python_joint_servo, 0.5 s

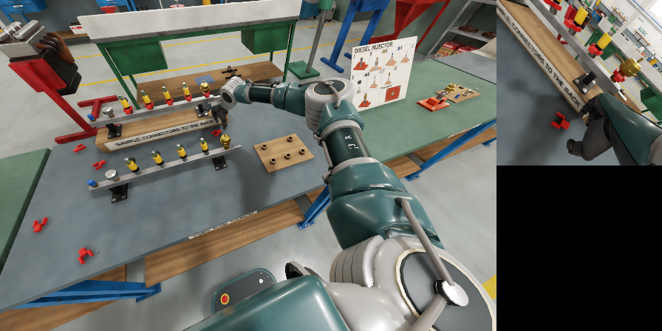R joints 89 30 -106 61 86 -40 19, 738 -139 53, -1 0 -100, 95 31 -1, 29, tips 15 16 124, 15 77 125, 6 44 74, -10 40 66, -21 39 60. Torso joints 721. Base. Camera 124 -31 553, 55 -22 -80, -37 -93 0
arm.servo_j([1.552, 0.532, -1.846, 1.072, 1.493, -0.696, 0.329])
arm.gripper.move(0.029)
arm.move_thumb(0.015, 0.016, 0.124)
arm.move_index(0.015, 0.077, 0.125)
arm.move_middle(0.006, 0.044, 0.074)
arm.move_ring(-0.010, 0.040, 0.066)
arm.move_little(-0.021, 0.039, 0.060)
torso.move(0.721)
base.move(0.000, 0.000, 0.000)

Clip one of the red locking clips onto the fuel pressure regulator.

arm.servo_j([1.545, 0.525, -1.850, 1.067, 1.480, -0.685, 0.339])
arm.gripper.move(0.025)
arm.move_thumb(0.015, 0.021, 0.124)
arm.move_index(0.015, 0.073, 0.125)
arm.move_middle(0.006, 0.044, 0.075)
arm.move_ring(-0.010, 0.040, 0.067)
